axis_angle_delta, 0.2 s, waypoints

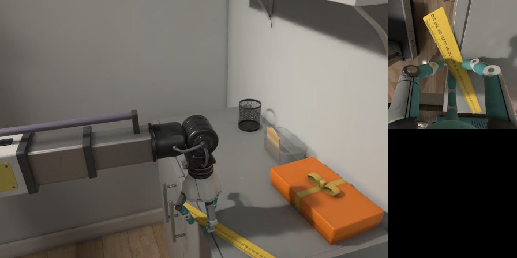R 20 -634 815, 2 -2 -100, -38 -93 1, 42, tips 0 -29 146, 26 15 146, -25 13 147. Camera -597 -445 1430, 84 -24 -48, -29 -96 -3

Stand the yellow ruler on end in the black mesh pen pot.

position: 0.0 0.0 0.0; rotation: 0.84 0.54 -0.01 0.5; gripper: 4.1; thumb: 0.0 0.0 0.0; index: -0.1 -0.1 0.1; middle: 0.0 0.1 0.0
